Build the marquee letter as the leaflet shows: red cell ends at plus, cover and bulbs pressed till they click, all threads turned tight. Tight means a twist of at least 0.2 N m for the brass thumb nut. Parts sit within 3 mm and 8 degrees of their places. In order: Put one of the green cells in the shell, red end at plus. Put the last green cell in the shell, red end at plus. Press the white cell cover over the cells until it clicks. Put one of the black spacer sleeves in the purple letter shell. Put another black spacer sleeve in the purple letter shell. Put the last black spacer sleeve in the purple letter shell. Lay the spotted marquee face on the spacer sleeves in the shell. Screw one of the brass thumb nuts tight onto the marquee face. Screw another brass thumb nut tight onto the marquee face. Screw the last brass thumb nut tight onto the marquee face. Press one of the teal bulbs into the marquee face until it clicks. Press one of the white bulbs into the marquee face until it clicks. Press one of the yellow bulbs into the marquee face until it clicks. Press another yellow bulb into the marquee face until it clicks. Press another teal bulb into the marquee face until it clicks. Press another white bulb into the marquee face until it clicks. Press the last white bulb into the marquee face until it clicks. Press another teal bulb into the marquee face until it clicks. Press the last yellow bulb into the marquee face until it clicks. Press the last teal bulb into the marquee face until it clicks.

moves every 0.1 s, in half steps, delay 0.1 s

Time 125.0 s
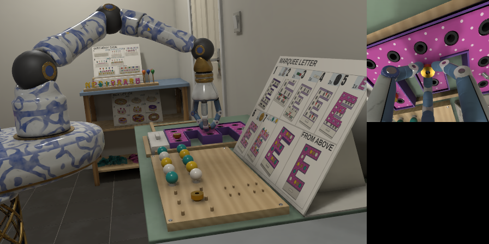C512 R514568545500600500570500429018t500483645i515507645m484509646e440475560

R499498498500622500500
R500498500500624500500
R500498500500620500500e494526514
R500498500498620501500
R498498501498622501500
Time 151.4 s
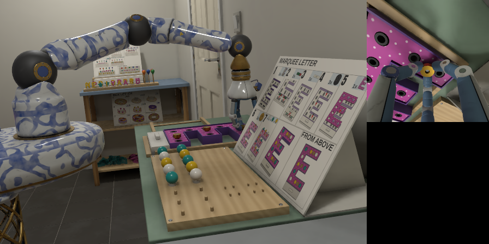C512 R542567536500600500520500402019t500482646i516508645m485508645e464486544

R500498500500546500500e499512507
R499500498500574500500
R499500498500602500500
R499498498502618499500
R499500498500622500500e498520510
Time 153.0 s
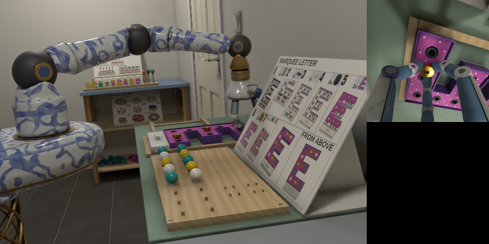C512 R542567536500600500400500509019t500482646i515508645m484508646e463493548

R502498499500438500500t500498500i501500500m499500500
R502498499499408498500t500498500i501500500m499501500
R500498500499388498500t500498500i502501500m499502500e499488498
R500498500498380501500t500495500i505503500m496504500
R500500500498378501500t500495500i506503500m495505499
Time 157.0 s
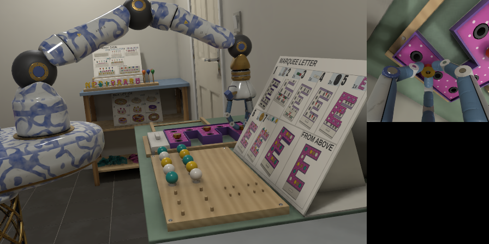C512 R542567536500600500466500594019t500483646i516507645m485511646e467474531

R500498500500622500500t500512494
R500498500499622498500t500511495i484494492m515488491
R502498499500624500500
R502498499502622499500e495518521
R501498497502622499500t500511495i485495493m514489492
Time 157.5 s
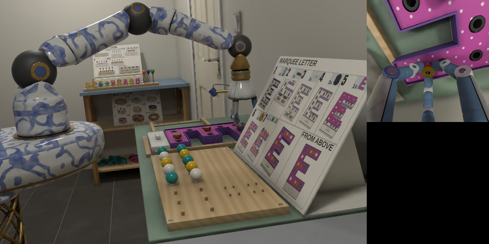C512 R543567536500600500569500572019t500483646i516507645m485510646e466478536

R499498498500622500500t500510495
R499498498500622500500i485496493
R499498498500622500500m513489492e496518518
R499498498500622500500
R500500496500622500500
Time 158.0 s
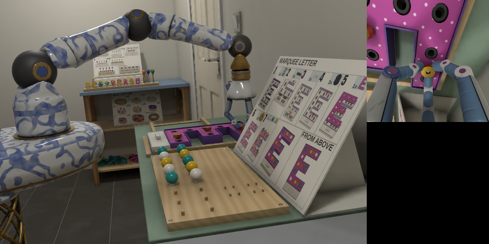C512 R543567536500600500595500470019t500483646i516508645m485510646e465482541

R500498496499622498500
R498498496500622500500e494518514
R498500496500624500500
R498498496500622500500
R498498496500624500500
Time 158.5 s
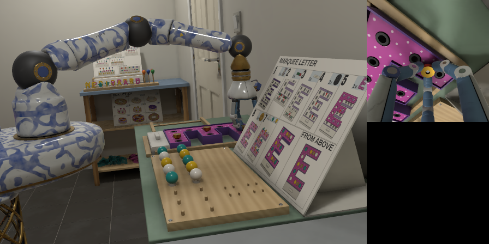C512 R543568536500600500515500401019t500483646i515508645m484509646e464487544

R499500498500622500500e497518511
R499500498500622500500
R499500498500622500500
R499498498500624500500e496514509
R498498501500620500500i486496493m515490491
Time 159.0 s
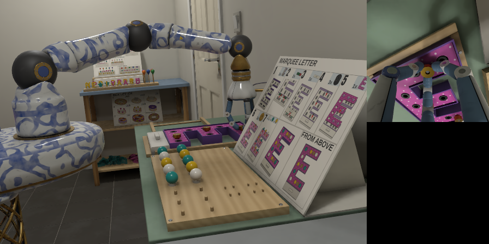C512 R543568536500600500418500442019t500483646i514508645m483509646e464490546

R498500501500602500500
R500498500500580500500t500508496i490497495m512492493
R500498500500548500500t500503499i496499499m504497498
R500498500500516500500t500499500i501500500m499500500
R500496500500474500500t500498500i501500500m499500500e498502501
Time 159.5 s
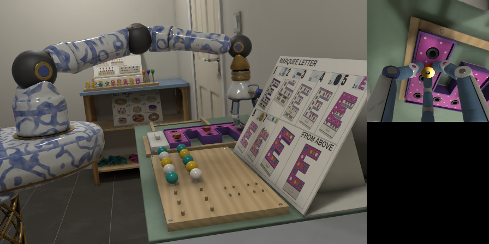C512 R543567536500600500400500510020t500483646i515509646m483510646e463492547

R500498500498436501500t500498500i501501500m498500500
R500498500498406501500t500498500i502501500m498501500
R499498498500388500500t500494500i505503500m496503500
R499498498500380500500t500494500i505503500m496503500e500486496
R500500500500378500500t500495500i505503500
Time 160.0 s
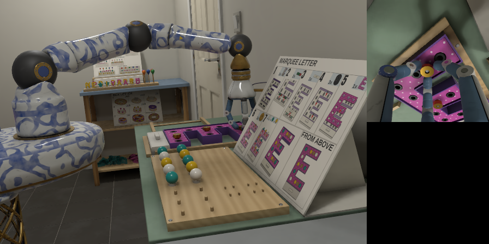C512 R543567536500600499426500432032t500476646i520511646m478512647e463490546

R501500502500378500500i503502501
R500498500500378500500e501486493
R499500498500378500500
R500500500500380500500
R500498500500376500500e503486492
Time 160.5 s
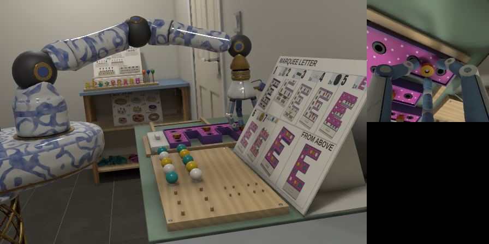C512 R543567536500600500518500402037t500473646i523513647m477513647e464487545

R500498500500378500500
R500500500500376500500
R499500498498378501500
R500498500498378501500e502488487
R501498502500378500500
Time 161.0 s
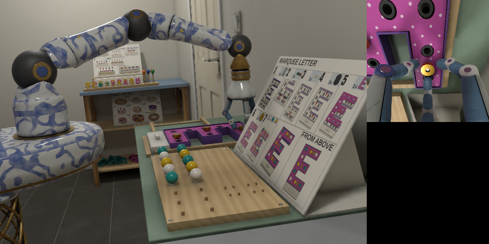C512 R543567536500600499596499472037t500473646i523513647m477513647e464482541

R500500500500378500500
R499498498498378501500e506486486
R500500500498378501500
R500500500500376500500
R501498497500376500500
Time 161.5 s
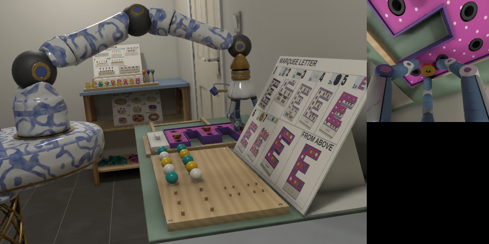C512 R543567536500600500567500574037t500473646i523513647m477513647e465479537

R500498500498378501500e505490484
R500500500498378501500
R500500500498380501500t500502500i498499500m502499500
R500498500500380500500i496498499m504498499
R500498500500382500500t500509497i488493495m512493495e504490482
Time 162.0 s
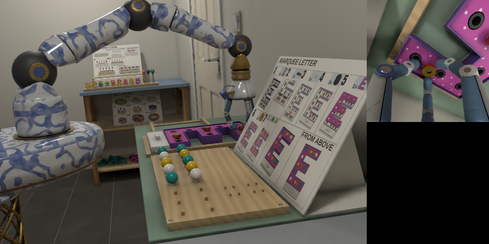C512 R543567536500600499463501593035t500474646i522513647m477513647e467475532

R500500500500398500500t500501500i498498499m502499499
R500498500500422500500i503502501m497502501
R499498498500454500500t500496502i505503502m496504502
Rm497502502
Rm499501501
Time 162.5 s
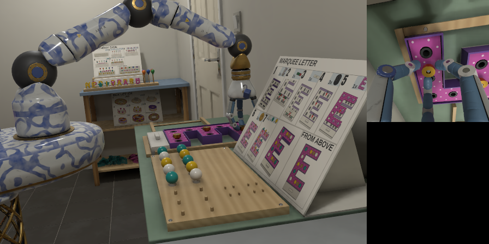C512 R543567536500600500412500547032t500476646i521512646m479512646e468473527

hold
Rt500503500i498499500m503498500
R499502503500502500500t500505500i496498500m505497500
R499502503500508500500t500505500
R498502501500532500500t500504500i496497500m504498500
R500500500500560500500t500503499i497498499m504498498
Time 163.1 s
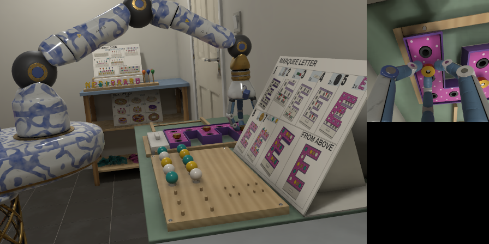C512 R542567536500600500414500552025t500480647i518511646m482510647e468473528

R500500500500590500500t500509496i490494495m511493494
R500500500500610500500t500514493i483491491m518489490e493512526
R500498500500620500500i483492490
R500498500500622500500t500513494i483493491
R500498500502622499500m516489491
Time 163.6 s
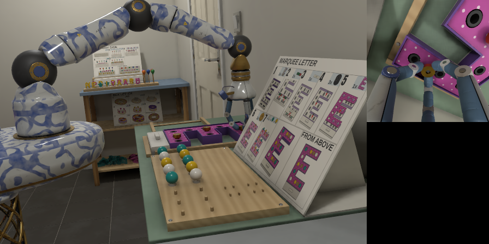C512 R542568536500600499499501600019t500483646i516507645m486510646e467476533

R500498500502622499500e492514523
R500498500500622500500i483494492m515488491
R500498500500622500500
R499498498500624500500t500511495i484495492m514489491
R499498498500622500500e494518519
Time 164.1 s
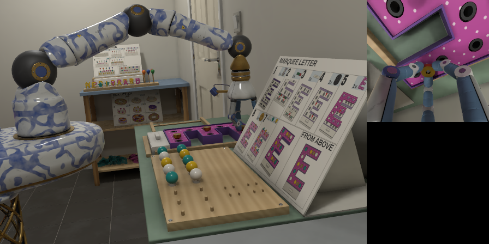C512 R542568536500600500584500555019t500483646i516508646m485509646e465479538

R500498500500622500500m514489492
R500498500500622500500i485495493m513490492
R500498500502622499500
R500498500501622497500t500510495i486496493e495514516
R500498500499624498500
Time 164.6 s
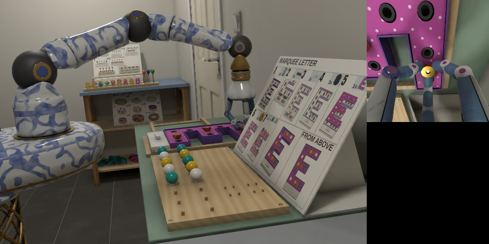C512 R542568536500600500586500449019t500483646i516508646m485509646e465483541

R499498498500622500500
R499498498502622499500e498516513
R499498498500620500500
R497500499500622500500t500511495i485495493m514490492
R500498500500622500500e494516510
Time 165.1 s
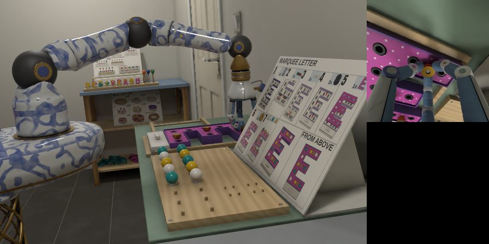C512 R543568536500600499494499400019t500483646i516508646m485509646e464488545

R500498500500624500500
R500500500500622500500
R498498501499622498500e497514511
R498498501499618498500
R500500500500602500500
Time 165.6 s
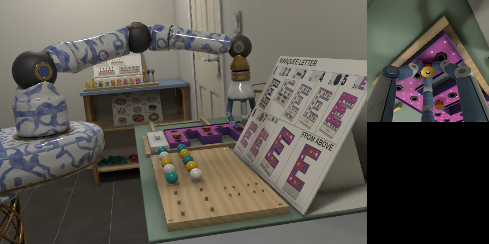C512 R543568536500600499408500462019t500483646i516508646m485509646e463491547

R499498498502580499500t500508497i489497495m510492495
R499498498500546500500t500503499i496499498m504497498e497506504
R500496500500514500500t500499500i501500500m500501500
R500496500500474500500t500499500i501501500m499501500
R500496500500438500500t500498500i501501500m499501500
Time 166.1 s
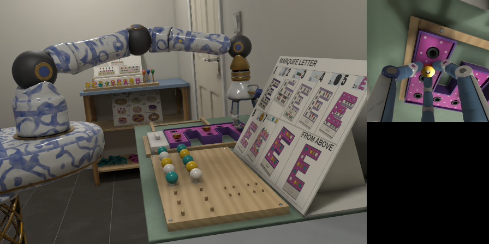C512 R543568536500600500400500507022t500481646i517509646m483510647e463493548

R498496501498406501500i502501500m498501500e501492497
R500498500500388500500t500494499i505503500m495503499
R500500500500380500500t500494500i505503500m494503499
R499500498500378500500m496502500e502488495
R500498500500378500500
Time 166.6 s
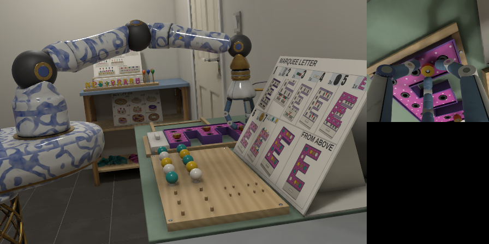C512 R542567536500600500435500424034t500475646i521512646m478513646e463490546

R500498500500378500500t500499500
R500498500500378500500i501501500e501488493
R500500500498378501500
R500500500500380500500
R499500498500378500500
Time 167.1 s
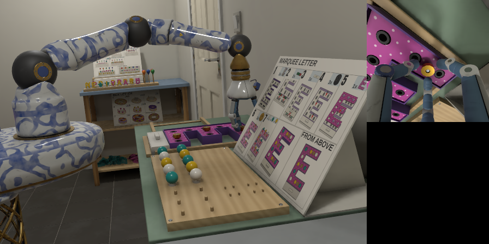C512 R542567536500600499539499408037t500473646i523513646m477513646e464487545

R499498498500378500500e502484490
R500498500498378501500
R500500500498378501500
R500500500500378500500
R500500500500376500500e503484485
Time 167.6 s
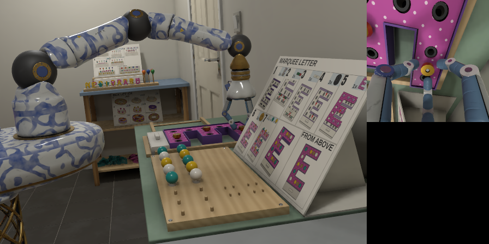C512 R542567536500600499600500494037t500473646i523513646m477513646e464482541

R500498500500378500500
R500498500498378501500
R500498500498378501500e505488484
R499500498498380501500
R500500500500376500500
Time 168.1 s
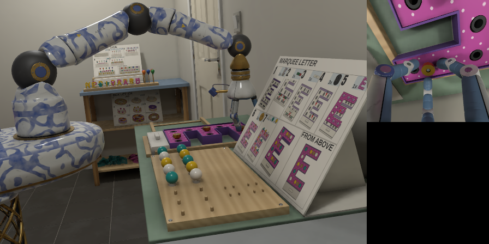C512 R542567536500600499550500587037t500473646i523513646m477513646e465478537

R500498500500376500500e507488483
R500500500498378501500t500502500i499499500m502499500
R500500500498380501500t500503499i497498499m504498499
R500498500500382500500t500509497i488493496m512493495
R500498500500398500500t500501500i499500500m501499500
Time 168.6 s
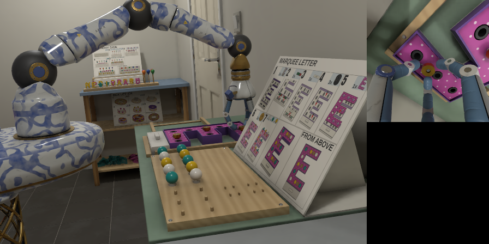C512 R543567536500600499444501583032t500476646i521512646m480512646e467475531

R500498500500422500500t500506498i493496497m507496497
R500500500500454500500t500496502i505503502m495503502
R499500498i504502502
Ri505502503m495504503
Ri502501501m498502501
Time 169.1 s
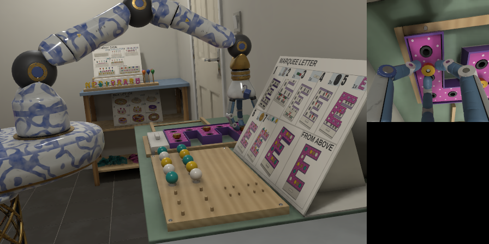C512 R542567536500600500412500547031t500476646i520512646m479511646e468473527

Rt500502500i498499500m502499500
R500502500500502500500t500505500i495497500m505497500
R499504498500508500500m505497500
R499504498500532500500t500502500i498499500m502499500e498508513
R500500500500560500500t500505498i492496496m508495496
R500500500500590500500t500511495i485491492m516491492
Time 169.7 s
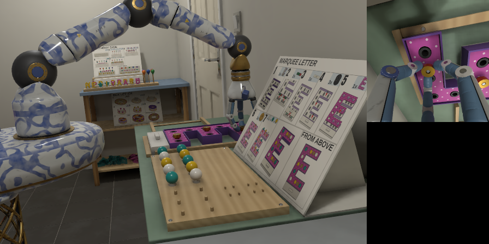C512 R542568536500600500421500561024t500480646i517510647m482510647e467474529

R500500500500610500500t500516492i480489488m520488488
R500498500500620500500t500516492i479489488m519488488e493514526
R500498500500622500500i480491488
R500498500500622500500
R500498500502622499500t500514493i480492489
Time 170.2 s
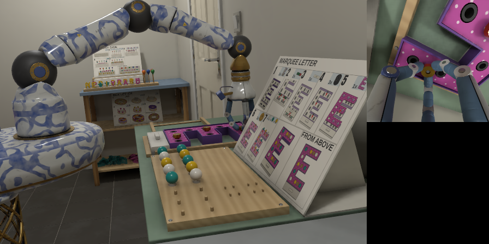C512 R542568536500600499499501600019t500483645i516507645m485510646e466476534

R500498500502622499500i480493489m517487489e493516522
R500498500500622500500
R500498500500624500500
R499498498500622500500
R499498498500622500500
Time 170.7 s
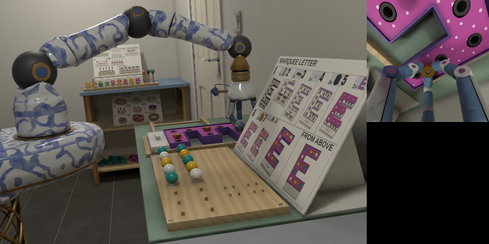C512 R542568536500600500589500545019t500483645i515507645m485509646e465480539

R499498498500622500500e496518518
R499498498500622500500
R499498498500622500500
R501498497499622498500i480494489m516487489e496516514
R499498498499622498500
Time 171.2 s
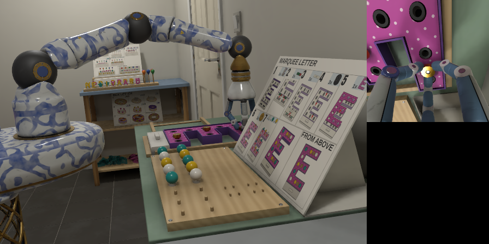C512 R542568536500600500580500440019t500483645i515507645m485509646e464484542

R499496498499622498500
R499498498502622499500e497516511
R499498498502624499500
R499498498500622500500
R499498498500620500500e498516510
